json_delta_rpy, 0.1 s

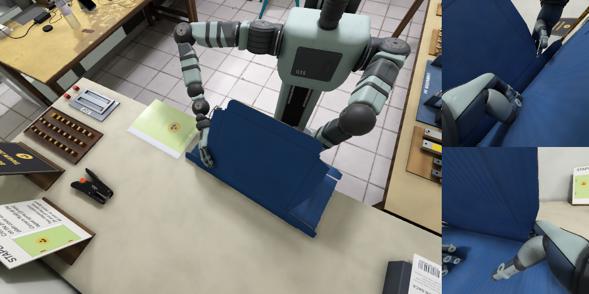R 481 -250 848, 27 79 -55, 96 -26 9, 81, tips 13 -11 103, 18 90 104, 4 90 105, -10 93 101. L 470 -119 809, 60 -41 -69, -57 39 -72, 0, tips 18 -37 67, 14 -40 105, 5 -36 63, -9 -34 56. Base. Camera 821 -71 1606, -44 -21 -87, -33 94 -6

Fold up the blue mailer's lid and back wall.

{"right": {"position": {"x": -3.5, "y": 1.4, "z": -4.5}, "rotation": {"roll": -0.4, "pitch": -2.6, "yaw": 0.0}, "index": {"index_x": -0.1, "index_y": -1.1, "index_z": 0.4}, "ring": {"ring_x": -0.8, "ring_y": -1.1, "ring_z": -0.1}}}
